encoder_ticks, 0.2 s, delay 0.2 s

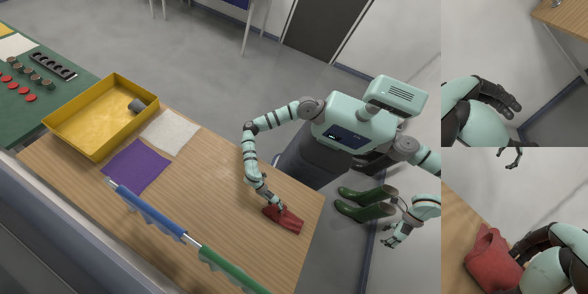R joints 42 54 -31 90 133 -54 -52, 550 -157 827, 16 50 -85, 26 81 53, 42, tips 13 11 105, 18 66 105, 4 65 105. L joints 89 93 -69 129 92 -78 88, 492 269 972, 0 -1 -100, -100 0 0, 40, tips 13 -13 104, 18 -66 105, 3 -66 105. Torso joints 176. Base. Camera 968 -366 1832, -50 -17 -85, -46 88 10
2527,2660,1690,3072,3567,1428,1451,42,13,11,105,18,66,105,4,65,105,3064,3110,1267,3516,3094,1157,3044,40,13,-13,104,18,-66,105,3,-66,105,176,0,0,2048

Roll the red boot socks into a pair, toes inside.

2503,2632,1718,3054,3597,1419,1405,27,13,19,105,18,58,105,4,57,105,3064,3111,1267,3516,3095,1157,3044,40,13,-13,104,18,-66,105,3,-66,105,176,0,0,2048
